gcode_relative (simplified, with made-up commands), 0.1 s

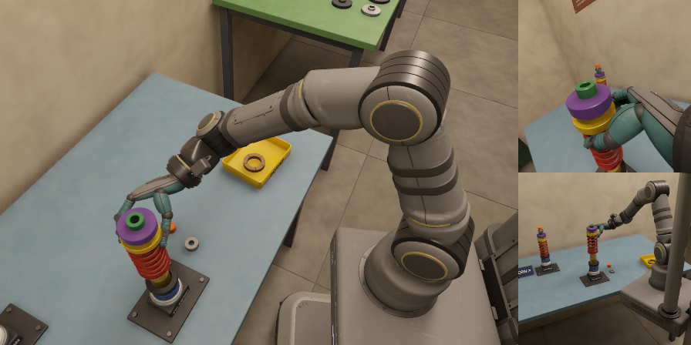R 523 31 287, 0 83 -56, 100 -1 -1, 52, tips 13 5 105, 19 70 105, 4 70 105. Base. Camera 320 298 852, 4 -60 -80, -99 -11 4

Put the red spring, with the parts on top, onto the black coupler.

G91 G1 X0.1 Y0.0 Z-4.5 A0.0 B0.0 C0.0 S37.8
M100 (thumb) -1.5 0.1 -0.1
